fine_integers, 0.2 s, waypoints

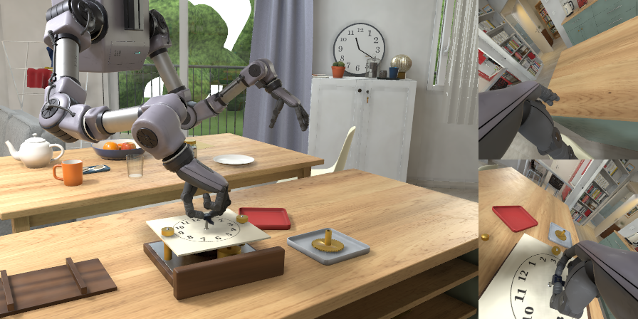R 550 -500 948, 0 0 -100, 86 51 0, 4, tips 15 32 108, 22 58 109, 5 44 67, -11 40 60, -27 38 54. L 550 280 1026, 0 0 -100, -100 0 0, 96, tips 15 12 123, 26 -105 124, 5 -106 125, -16 -106 122, -40 -102 103. Base. Camera 889 -1375 1301, -29 93 -23, 95 30 2
54989,-49995,94825,-15493,-27329,68,355,1511,3239,10795,2187,5800,10939,500,4388,6725,-1145,4022,5982,-2717,3773,5434,54962,27980,102566,22203,-22215,6,9600,1502,1202,12308,2592,-10544,12443,500,-10621,12530,-1612,-10633,12168,-3973,-10203,10318,0,0,0

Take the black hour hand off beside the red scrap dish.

55313,-49107,96825,-15500,-27362,-52,0,1712,4312,10359,2089,4713,10301,500,4388,6425,-1145,4122,5683,-2717,3873,5234,54939,27983,102554,22204,-22216,5,9600,1500,1197,12309,2592,-10543,12444,500,-10619,12530,-1612,-10633,12169,-3972,-10202,10318,-9,22,-6
